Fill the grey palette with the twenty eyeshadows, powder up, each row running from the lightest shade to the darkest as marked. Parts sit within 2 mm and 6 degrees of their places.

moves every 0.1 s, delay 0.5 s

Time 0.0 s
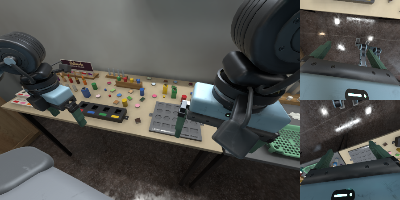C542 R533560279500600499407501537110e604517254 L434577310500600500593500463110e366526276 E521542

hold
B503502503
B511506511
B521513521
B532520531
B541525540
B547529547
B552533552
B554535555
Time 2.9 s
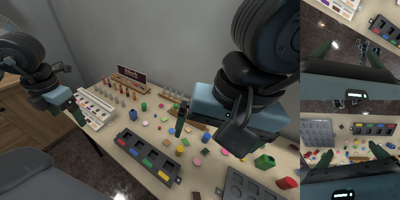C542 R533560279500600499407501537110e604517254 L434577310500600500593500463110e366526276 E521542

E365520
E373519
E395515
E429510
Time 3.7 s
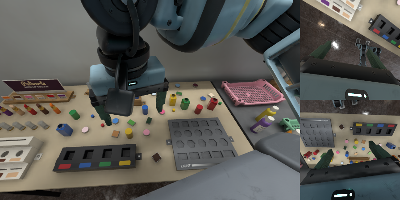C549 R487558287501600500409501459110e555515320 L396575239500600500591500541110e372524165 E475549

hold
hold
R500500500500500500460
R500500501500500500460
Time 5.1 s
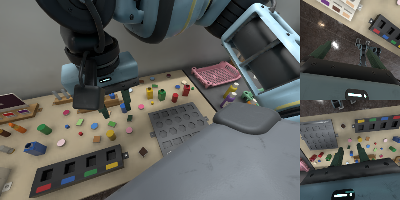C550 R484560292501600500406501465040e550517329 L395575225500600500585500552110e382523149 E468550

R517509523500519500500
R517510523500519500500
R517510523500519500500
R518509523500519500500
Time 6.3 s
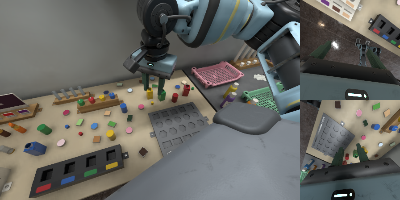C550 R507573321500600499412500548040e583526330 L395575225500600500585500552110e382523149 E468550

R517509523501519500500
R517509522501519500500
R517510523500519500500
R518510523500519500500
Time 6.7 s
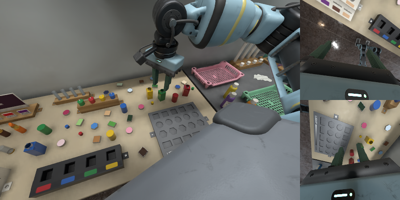C550 R515577331500600499430501571040e592529328 L395575225500600500585500552110e382523149 E468550

R518510523500519500500
R517509523500520500500
R517509523500519500500
R517509523500519500500
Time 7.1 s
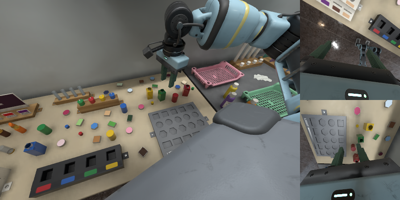C550 R522581340500600500453500588040e598532326 L395575225500600500585500552110e382523149 E468550

R517510523500519500500e507502497
R517510523500519500500e506500497
R518509523500519500500
R517509523500519500500
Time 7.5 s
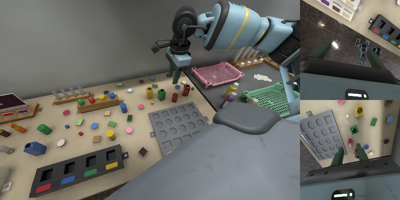C550 R530585350500600500480500598040e603534324 L395575225500600500585500552110e382523149 E468550

R517510523500519500500
R518510523500519500500
R518509523501519500500
R517510523501519500500
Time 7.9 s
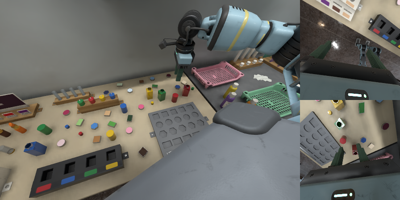C550 R538590360500600499509501600040e605535322 L395575225500600500585500552110e382523149 E468550

R517511522500520500500
R516512521500519500500
R515515520500518500500
R513520518500517500500
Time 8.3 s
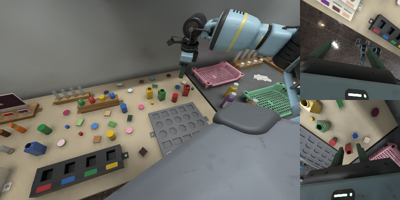C550 R546594370500600500537500593040e606537322 L395575225500600500585500552110e382523149 E468550

R510523514500515500500
R506523509500511500500
R503520505500506500500
R501513502501503500500e498501502
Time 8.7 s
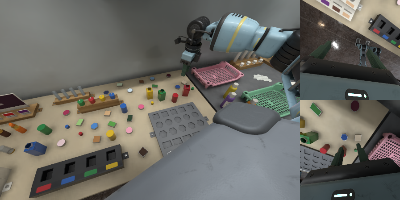C550 R553599379500600500562500579040e605539323 L395575225500600500585500552110e382523149 E468550

R501506501
R500501500
hold
hold
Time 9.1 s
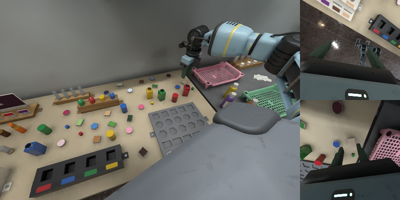C550 R556609383500600499574500567040e603542324 L395575225500600500585500552110e382523149 E468550

hold
R501506500500498500500
R502513500500497500500
R502518500500497500500
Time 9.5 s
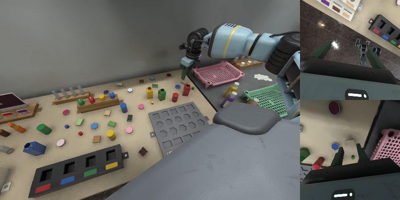C550 R556610383500600500575500566040e603541323 L395574225500600500585500552110e382523149 E468550

R501519501500498500500
R501516500
R500511500
hold
hold
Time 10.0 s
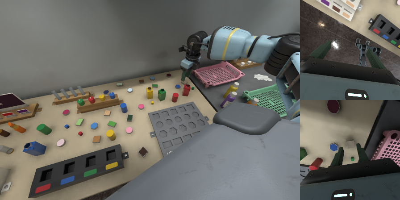C550 R557614383500600500572500569040e603543324 L395574225500600500585500552110e382523149 E468550

R500500500
hold
R500500500500500500485
hold
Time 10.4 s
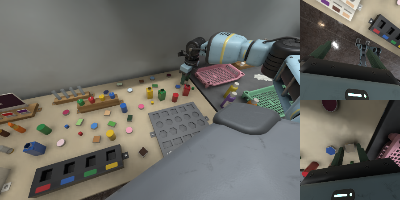C550 R557619383500600500572500570040e602544324 L395574225500600500585500552110e382523149 E468550

hold
hold
hold
R500499500
R500496500
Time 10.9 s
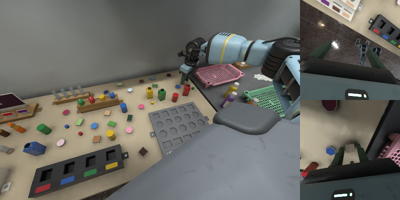C550 R557619383500600500572500570027e602544324 L395574225500600500585500552110e382523149 E468550

R499487499
R498476497500501500500
R495464493500503500500
R492457488500505500500
R486459480499507500500e505485497
R481465473499508500500
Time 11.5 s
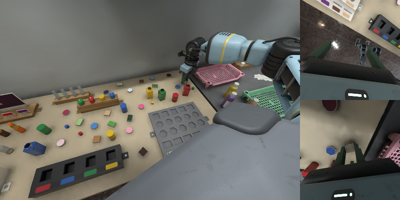C550 R557618383500600500572500570027e603544324 L395574225500600500585500552110e382523149 E468550

R476478465499508500500
R472490460499508500500
R468495457500508500500
R467498456500508500500
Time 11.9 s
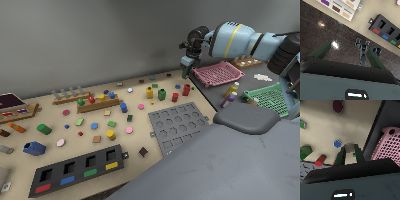C550 R554602379500600501576500565027e606539322 L395574225500600500585500552110e382523149 E468550

R467500455499508500500e490496506
R467501455499508500500e487495507
R468503456499508500500e482497509
R468507458499508500500e481499510
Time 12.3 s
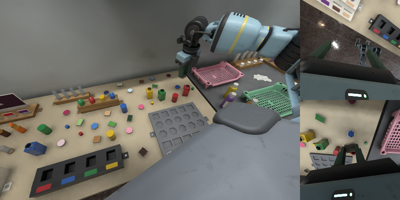C550 R543595365500600500583500556027e607537321 L395575225500600500585500552110e382523149 E468550

R470516461499508500500e477503511
R473524464499508500500e475507511
R477528468499507500500e475509510
R481528473500506501500
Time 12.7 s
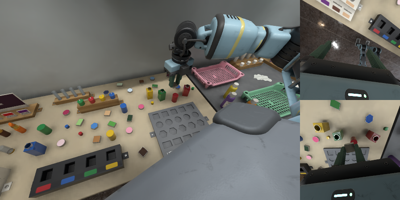C550 R528594345500600501589499546027e601536324 L395575225500600500585500552110e382523149 E468550

R487523482500505501500
R492517490
R496511496
R499506499
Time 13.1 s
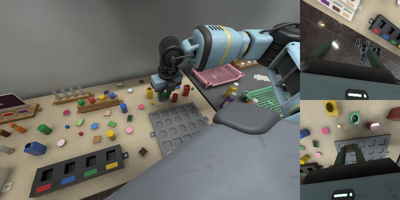C550 R516602329501600500594499535027e591538329 L395574225500600500585500552110e382523149 E468550

R500503500
hold
hold
hold
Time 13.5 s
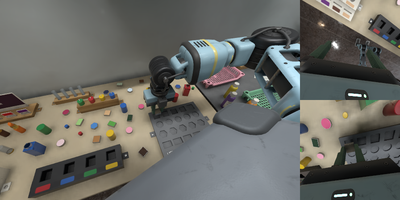C550 R511610322500600500595500530027e586541331 L395574225500600500585500552110e382523149 E468550

R501505500500501500500
R501511500
R500513500
R500511500
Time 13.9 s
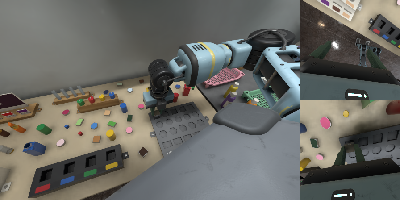C550 R511611322500600500595500530027e586541331 L395574225500600500585500552110e382523149 E468550

R500508500
R500505500
R500504500
hold
hold
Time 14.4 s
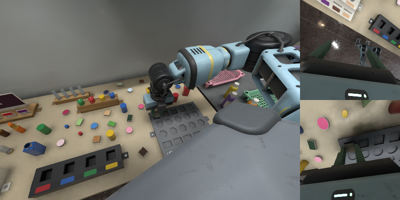C550 R511616322500600500596500529027e586544331 L395574225500600500585500552110e382523149 E468550

R500500500
hold
hold
hold
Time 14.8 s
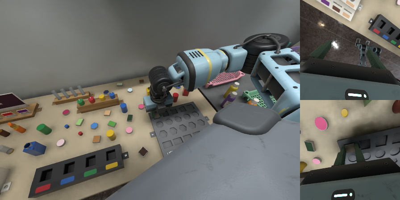C550 R511617322500600500596500529027e585544331 L395574225500600500585500552110e382523149 E468550

R500500500500500500505
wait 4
R500499500
R499495500
R496486501500501500500
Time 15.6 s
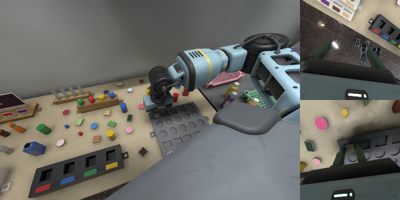C550 R511617322500600500596500529032e585544331 L395574225500600500585500552110e382523149 E468550

R488477501500502500500
R476471502500505500500
R465470503500507500500
R456472503500508500500
R452476504499508500500e453487504
R449480504500509500500e451487501
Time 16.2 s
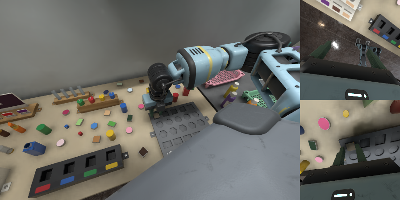C550 R508612322500600500596500527032e584542331 L395574225500600500585500552110e382523149 E468550

R448486504500509500500e450493498
R446492504500509500500e447495494
R446498504500509500500e448501491
R447501505500509501500e450503488
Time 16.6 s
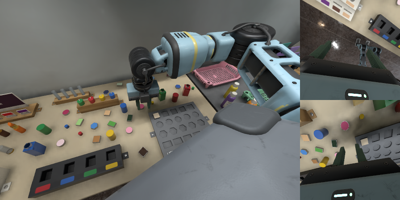C550 R491600324500600500599500516032e567536334 L395573225500600500585500552110e382523149 E468550

R453509504500508500500
R464518504501506500500
R477528503501504501500
R489530502
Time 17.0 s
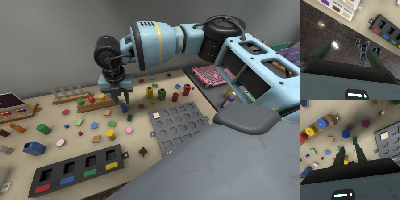C550 R468596326500600500600500503032e544535332 L395574225500600500585500552110e382523149 E468550

R497526501
R500515501
R500506500
R500501500
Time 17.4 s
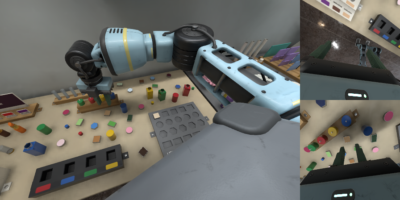C550 R452603327501600500600499493032e528539326 L395574225500600500585500552110e382523149 E468550

hold
hold
R500504501500499500508
R500508501
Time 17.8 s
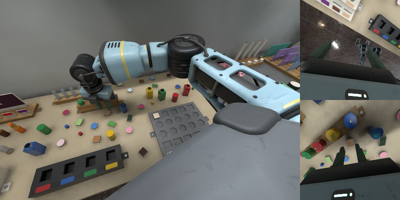C550 R451610327500600500600500493032e527543326 L395574225500600500585500552110e382523149 E468550

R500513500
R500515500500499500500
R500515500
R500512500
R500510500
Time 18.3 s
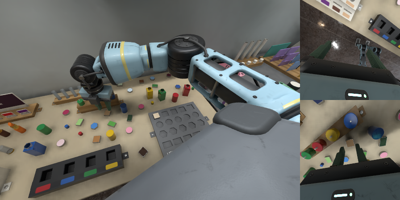C550 R451611328500600500600500494040e527544326 L395574225500600500585500552110e382523149 E468550

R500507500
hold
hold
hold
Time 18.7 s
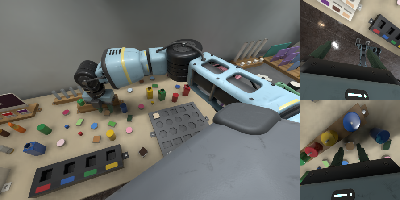C550 R451617328500600500600500495040e527547325 L395574225500600500585500552110e382523149 E468550

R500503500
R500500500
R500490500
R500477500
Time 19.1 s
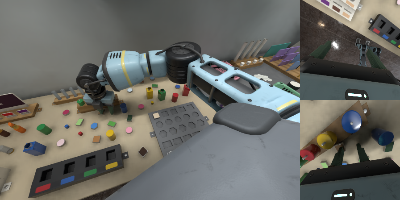C550 R451619328499600500600501495040e527548326 L395574225500600500585500552110e382523149 E468550

R499464500
R496458499
R490465500500498500500
R484478500499497500500
R484494500500497499500
R487504500500497500500
